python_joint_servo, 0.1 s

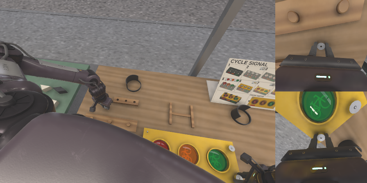R joints 88 91 -123 123 -59 -18 -132, 279 -372 110, 0 0 -100, 93 -37 0, 26. L joints 65 74 -114 103 -44 -17 117, 314 376 14, 0 0 -100, -7 100 0, 26. Torso joints 847. Base. Camera 114 32 744, 47 25 -85, 47 -88 0
right.servo_j([1.533, 1.593, -2.152, 2.138, -1.028, -0.313, -2.308])
right.gripper.move(0.026)
left.servo_j([1.132, 1.299, -1.984, 1.805, -0.767, -0.289, 2.050])
left.gripper.move(0.026)
torso.move(0.847)
base.move(0.000, 0.000, 0.000)

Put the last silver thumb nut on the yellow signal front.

right.servo_j([1.534, 1.594, -2.151, 2.137, -1.028, -0.309, -2.308])
right.gripper.move(0.018)
left.servo_j([1.145, 1.305, -1.975, 1.845, -0.797, -0.309, 2.053])
left.gripper.move(0.018)
